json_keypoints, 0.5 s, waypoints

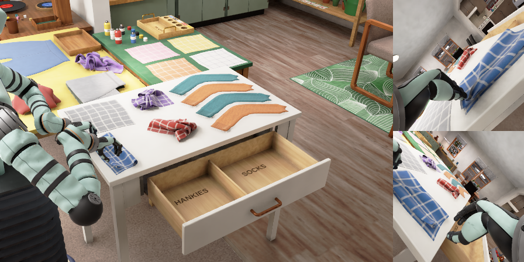R 387 -137 941, 26 5 -96, 95 19 27, 26, tips 13 20 105, 18 59 105, 4 59 105. L 393 96 874, 42 1 -91, -91 -2 -42, 0, tips 9 -39 104, 18 -36 103, 6 -45 107. Base. Camera -6 -1325 1853, 45 71 -55, 85 -52 2
{"right": {"points": [356.1, -143.1, 1056.3, 365.5, -141.0, 934.5, 409.0, -132.3, 946.7], "thumb": [12.5, 20.3, 104.7], "index": [17.5, 59.1, 105.5], "middle": [3.6, 58.8, 105.5]}, "left": {"points": [343.2, 95.2, 983.0, 384.0, 95.9, 869.7, 402.2, 96.3, 878.0], "thumb": [9.4, -39.2, 104.4], "index": [17.5, -36.3, 103.4], "middle": [5.7, -45.2, 106.9]}, "base": [0.0, 0.0, 0.000]}

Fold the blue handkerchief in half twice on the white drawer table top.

{"right": {"points": [355.9, -143.2, 1056.4, 365.4, -141.1, 934.6, 408.8, -132.4, 946.8], "index": [17.6, 59.1, 105.6], "middle": [3.6, 58.7, 105.4]}, "left": {"points": [347.0, 95.3, 993.5, 387.9, 96.0, 880.2, 406.0, 96.4, 888.6], "thumb": [17.6, -73.0, 85.8], "index": [14.6, -19.7, 93.7], "middle": [3.9, -30.8, 99.3]}, "base": [0.0, 0.1, 0.000]}
